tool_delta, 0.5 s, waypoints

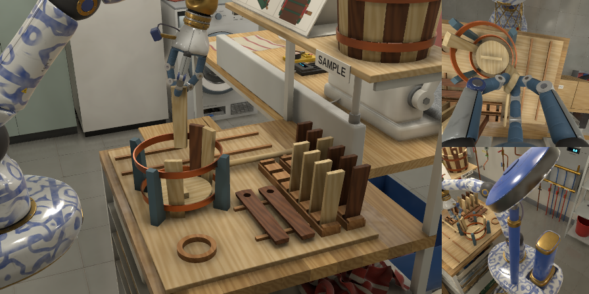R -106 428 1178, -29 95 -11, 2 12 99, 6, tips 0 -18 146, 6 4 145, -6 4 146. Base. Camera 1565, -1 44 90, 100 2 0

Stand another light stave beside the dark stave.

R483503550500500500494t500519490i490487491m511486491 B500500500
